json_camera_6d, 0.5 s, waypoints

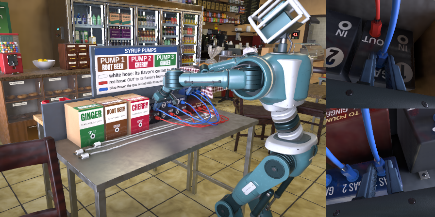R 185 -114 1818, -41 67 62, -73 17 -67, 17. L -42 -5 1562, -39 67 63, -73 19 -65, 17. Base. Camera 1326, 2 -96 -27
{"right": {"position": [0.185, -0.114, 1.818], "rotation": [0.552, 0.724, -0.413, -0.726, 0.173, -0.666], "gripper": 0.017}, "left": {"position": [-0.042, -0.005, 1.562], "rotation": [0.554, 0.721, -0.416, -0.734, 0.188, -0.653], "gripper": 0.017}, "base": [0.000, 0.000, 0.000]}

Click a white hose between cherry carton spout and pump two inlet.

{"right": {"position": [0.189, -0.120, 1.812], "rotation": [0.547, 0.726, -0.418, -0.732, 0.172, -0.660], "gripper": 0.033}, "left": {"position": [-0.038, -0.011, 1.555], "rotation": [0.559, 0.722, -0.408, -0.729, 0.192, -0.657], "gripper": 0.033}, "base": [0.000, 0.000, 0.000]}
